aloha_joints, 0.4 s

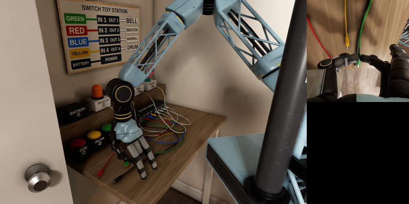R joints -23 43 52 120 -47 45 -119, 285 486 50, -5 -6 -100, -71 -70 8, 2, tips 0 -11 158, 30 99 175, 0 15 160, -30 95 176. Torso joints 438. Base. Camera -346 504 528, 92 -17 -35, -18 -98 0
[-0.406, 0.754, 0.908, 2.093, -0.812, 0.794, -2.077, 0.02, 0.000, -0.011, 0.158, 0.030, 0.099, 0.175, 0.000, 0.015, 0.160, -0.030, 0.095, 0.176, 0.438, 0.000, 0.000, 0.000]

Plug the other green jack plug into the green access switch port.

[-0.331, 0.722, 0.927, 2.022, -0.631, 0.868, -1.975, 0.00, 0.000, 0.012, 0.139, 0.030, 0.098, 0.175, 0.000, -0.022, 0.131, -0.030, 0.095, 0.177, 0.438, 0.000, 0.000, 0.000]
